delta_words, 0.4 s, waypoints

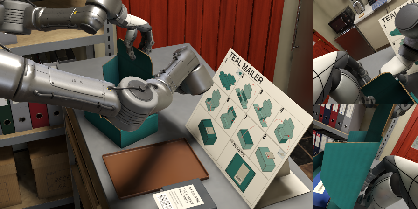R -13 918 1401, -37 92 14, -39 -29 87, 6, tips 17 40 135, 25 62 135, 7 62 135, -11 63 131. L -57 745 1407, 0 100 0, -78 0 -62, 28, tips 15 -28 134, 25 -73 136, 6 -73 136, -12 -74 131. Base. Camera 1864, 0 55 83, 100 0 0

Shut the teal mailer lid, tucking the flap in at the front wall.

R left 3 near 4 open 1t500500500i500500500m500500500r500500500 L right 1 near 1 close 18t502490501i500510500m500510500r500509500 B500500500
